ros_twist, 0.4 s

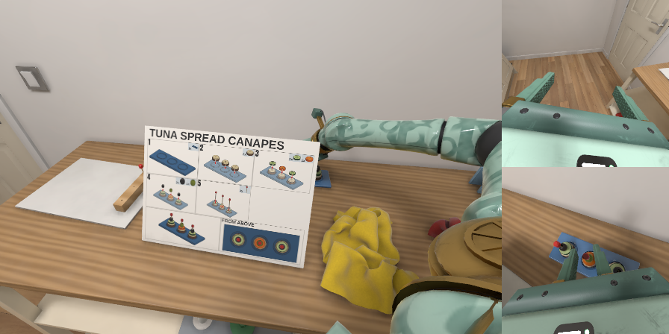R 517 -566 101, 67 -13 -73, -19 -98 1, 29. L 281 573 324, 82 39 -43, 37 -92 -12, 110. Base. Head -38 38. Camera 124 -54 534, 62 -49 -61, -62 -78 0

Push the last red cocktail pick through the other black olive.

right_twist: {linear: {x: 0.002, y: -0.007, z: 0.169}, angular: {x: -0.01, y: -0.02, z: -0.30}}
right_gripper: {position: 0.029}
left_twist: {linear: {x: 0.000, y: 0.000, z: 0.000}, angular: {x: 0.00, y: 0.00, z: 0.00}}
left_gripper: {position: 0.110}
cmd_vel: {linear: {x: 0.000, y: 0.000}, angular: {z: 0.000}}
head: {pan: 0.00, tilt: 0.00}
